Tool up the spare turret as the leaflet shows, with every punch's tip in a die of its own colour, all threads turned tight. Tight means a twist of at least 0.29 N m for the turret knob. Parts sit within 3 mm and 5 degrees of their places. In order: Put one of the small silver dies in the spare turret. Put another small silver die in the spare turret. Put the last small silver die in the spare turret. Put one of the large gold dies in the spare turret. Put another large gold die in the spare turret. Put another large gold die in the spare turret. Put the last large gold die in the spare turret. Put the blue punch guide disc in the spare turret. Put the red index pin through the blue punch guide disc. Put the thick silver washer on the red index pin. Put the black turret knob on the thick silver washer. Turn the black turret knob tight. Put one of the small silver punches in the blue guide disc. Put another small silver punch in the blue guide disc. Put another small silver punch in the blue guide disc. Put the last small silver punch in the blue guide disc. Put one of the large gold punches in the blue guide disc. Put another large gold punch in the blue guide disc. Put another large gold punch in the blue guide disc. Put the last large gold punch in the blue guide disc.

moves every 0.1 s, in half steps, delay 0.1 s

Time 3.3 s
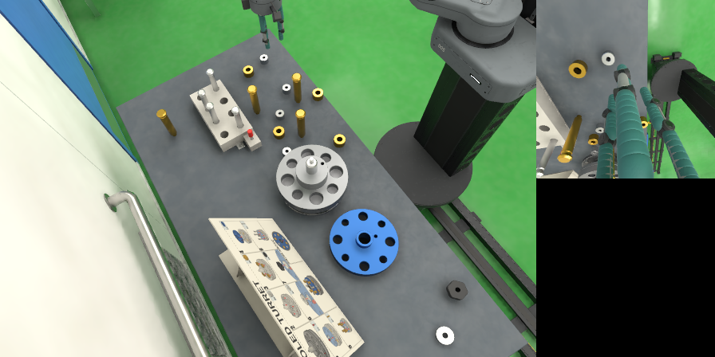C564 R474752500502600499543500590050e524648489

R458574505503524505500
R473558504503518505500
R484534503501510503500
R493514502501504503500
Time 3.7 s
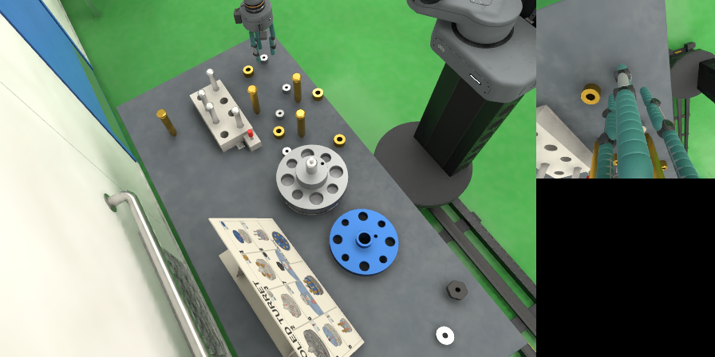C564 R466766500501600500556500583050e517665489

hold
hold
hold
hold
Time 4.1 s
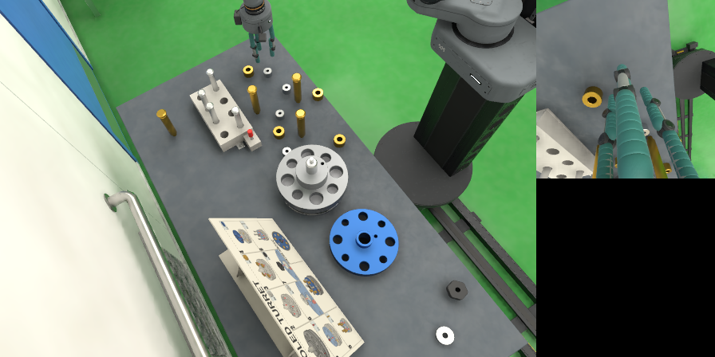C564 R466768501500600500558500582050e516667489

R501488490
R503476478
R507472460
R512478447e508466475
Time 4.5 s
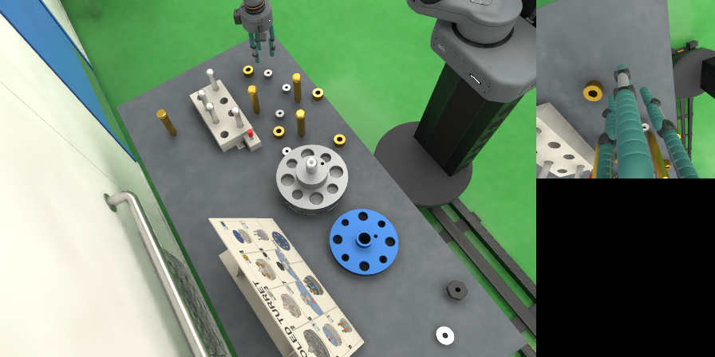C564 R466764498500600500558500582050e517664487

R512492445
R511506455
R506520468
R504524482498500499500
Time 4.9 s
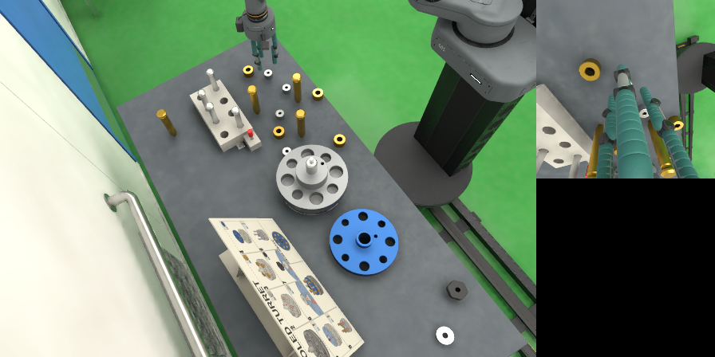C564 R469764487500600500558500582050e518658482

R502518494
hold
hold
hold
R502510494
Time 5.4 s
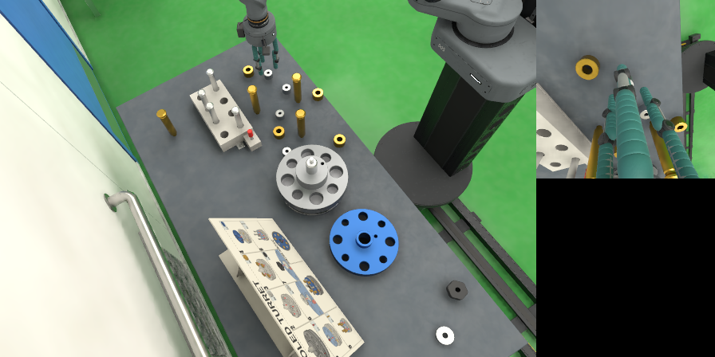C564 R469767486500600500558500582050e517660481

R504520489500500500491
R504526487
R503524492
R503516499
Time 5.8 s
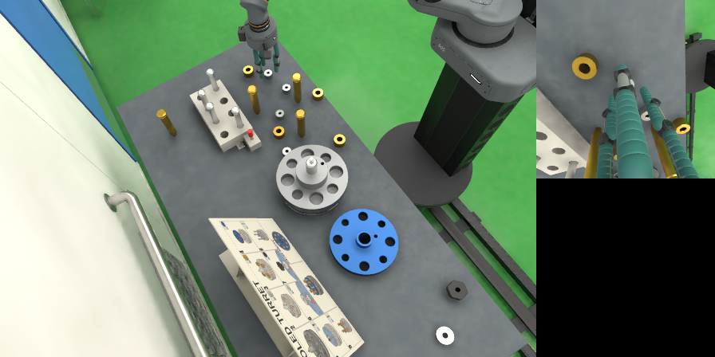C564 R469769484500600500558500582050e516661480

R500506500
hold
R500498500500500500477
hold
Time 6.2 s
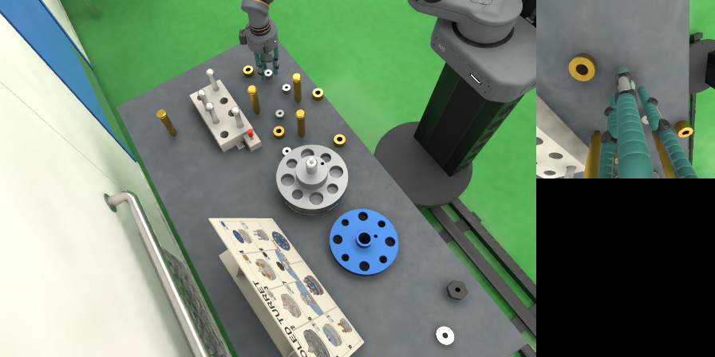C564 R470772483500600500558500582041e516663480

hold
hold
hold
hold
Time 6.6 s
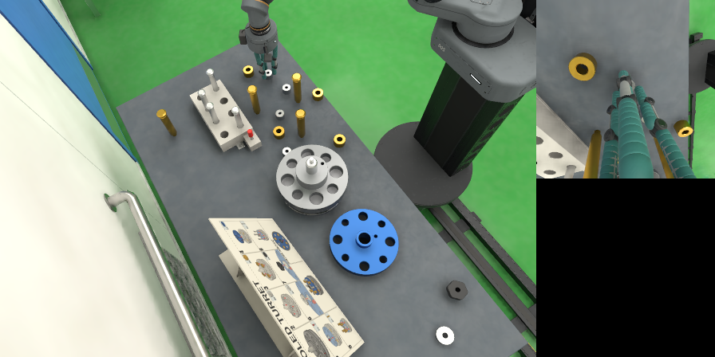C564 R470772483500600500558500582030e516662480

hold
hold
R499478497
R501456490
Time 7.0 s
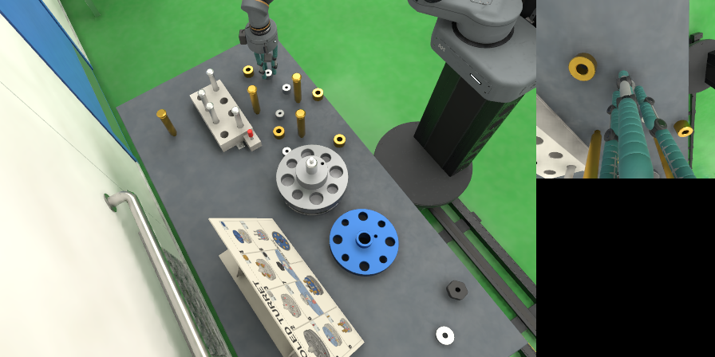C564 R470772483500600500558500582029e516662480

R507442467
R511438442500502500500
R512444422
R516452410
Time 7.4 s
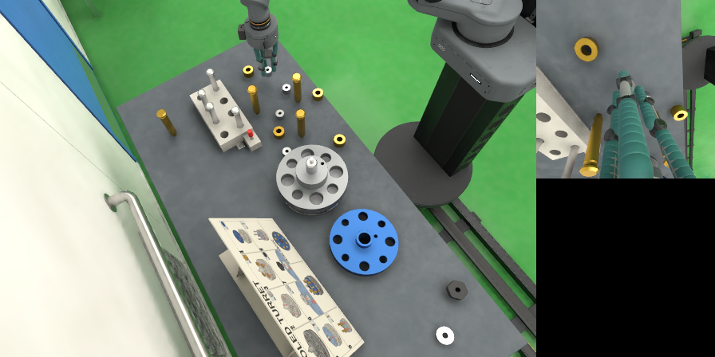C564 R471761477499600500558501581029e519653475

R518460405
R518466403
R518470403501502498500
R516472402
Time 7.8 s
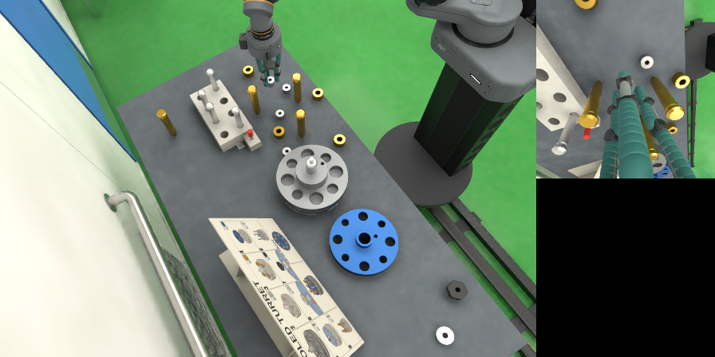C564 R474752457499600500559501581029e522644463

R517472400
R517474400
R518474403e516494446
R516474402498502499500
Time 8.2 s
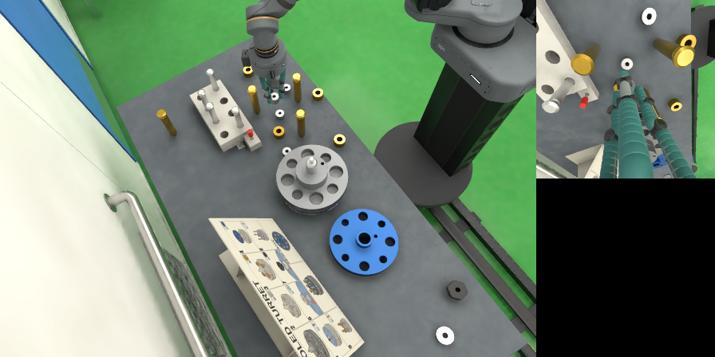C564 R478747438500600500559500580029e525640449

R516474402
R517476400
R518476398
R517474400
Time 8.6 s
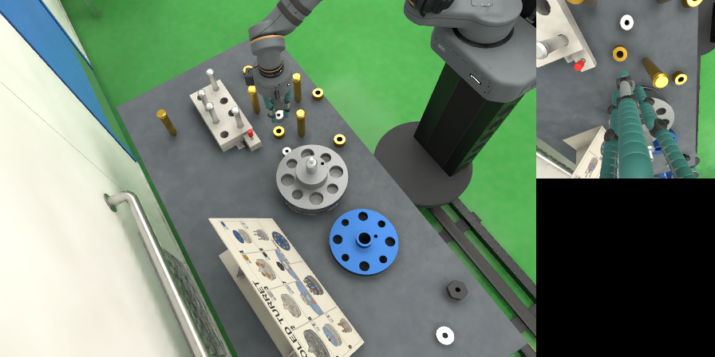C564 R482741417500600500560500580029e529639437

R518472403500502500500
R516474402
R517476400
R517478400
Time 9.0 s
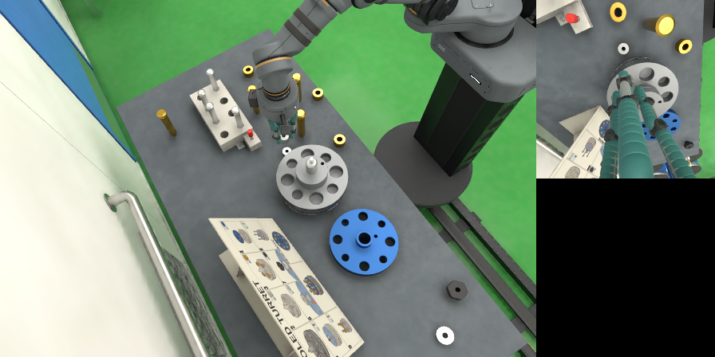C564 R486735395500600500561500579029e531639423

R516484402499502502500
R517496406
R516520417
R510542432
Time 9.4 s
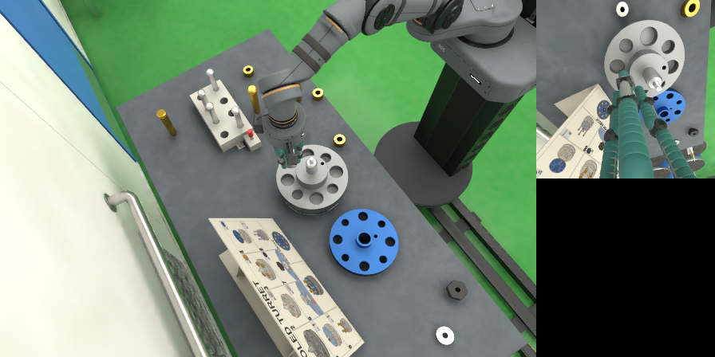C564 R490732371500600500562500579029e534643408

R508564452
R504574470
R503568484
R500552494
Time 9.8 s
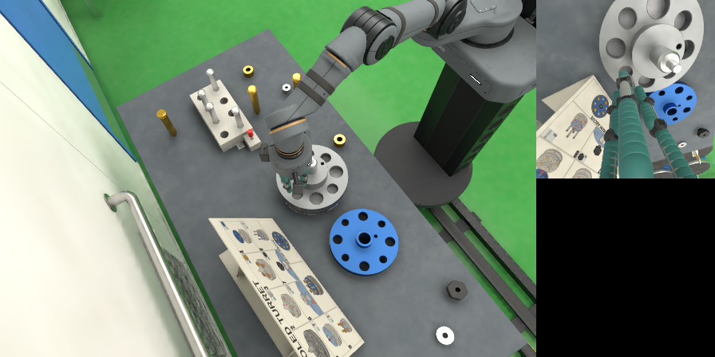C564 R492744360500600501562499579029e533653399

R498528499
R499510502
R502500501500502500500
hold
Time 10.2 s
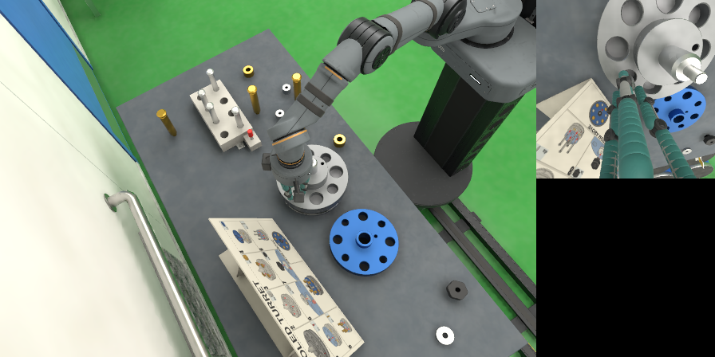C564 R492751359500600500561500579029e532657398

hold
R501502503
R505504504
R507506504
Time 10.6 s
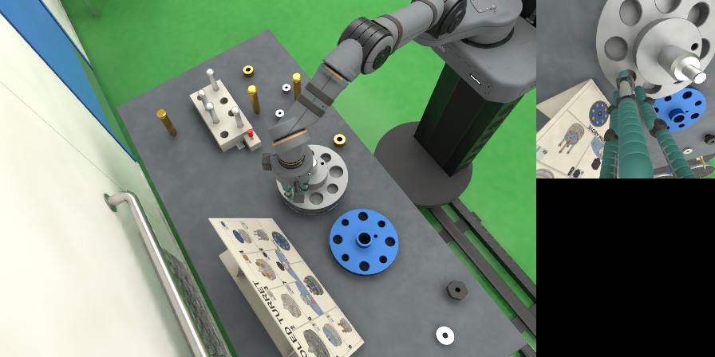C564 R492752359500600500562500578029e532657397

R505510504
R503516503
R500520500e497518503
R500520500
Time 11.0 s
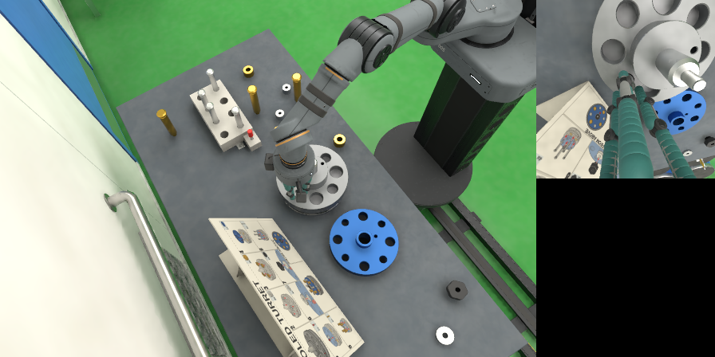C564 R493754360500600500562500578029e532657398

R499516502
R500510500
hold
hold
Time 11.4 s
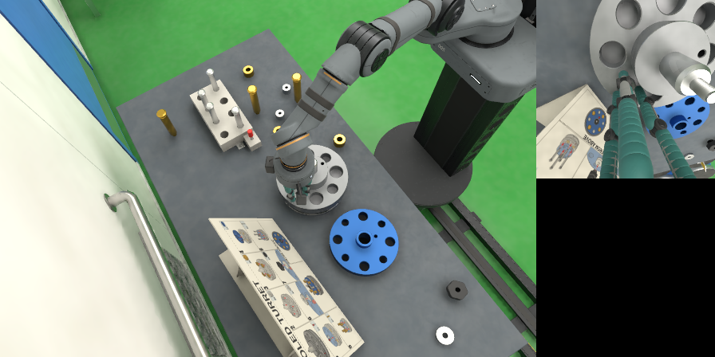C564 R493757360500600500562500578029e532660398

hold
R500498500500498500510
R500500500500498500507
R500500500500500500500
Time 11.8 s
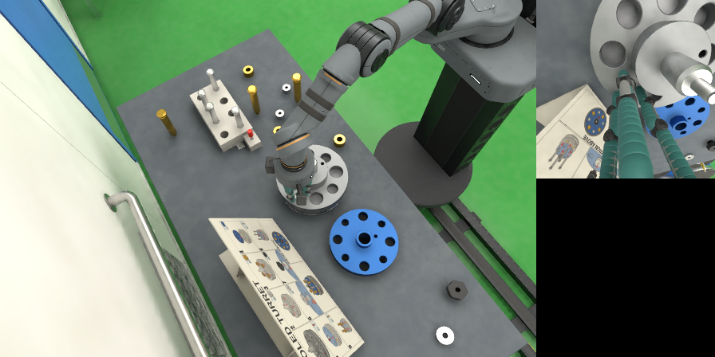C564 R493758360500600500562500579032e532660398

hold
R500496500
R500476500
R499450502500498500505
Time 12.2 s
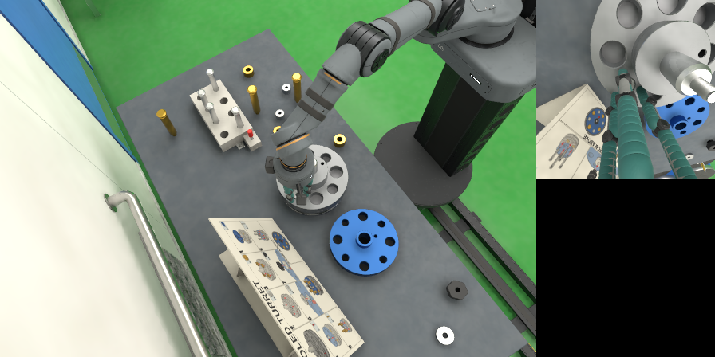C564 R493757360500600500562500579036e532660398

R499426508500494500500
R499412515500492500500
R497412528501494498500
R493422540503494499500
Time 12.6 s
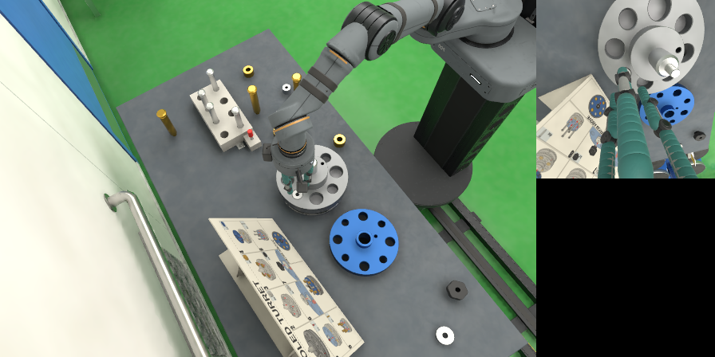C564 R493740362499600499558501581041e534651401

R489446558503494499500
R488472572501494498500
R487502588501492498500
R485526594501492498500
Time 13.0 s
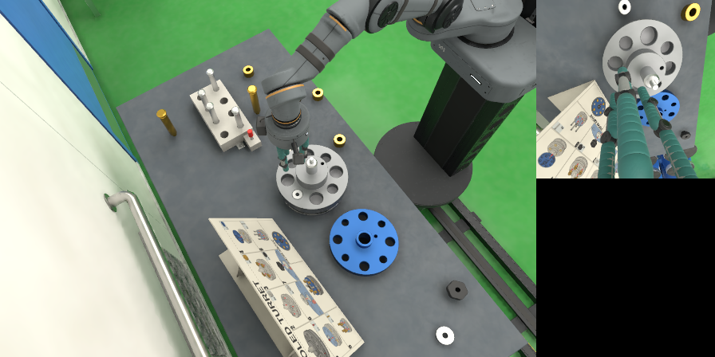C564 R491731375499600500554501584041e535641410

R486546592501492498500
R486560586500492500500
R488574572500492500500
R491582558500492500500
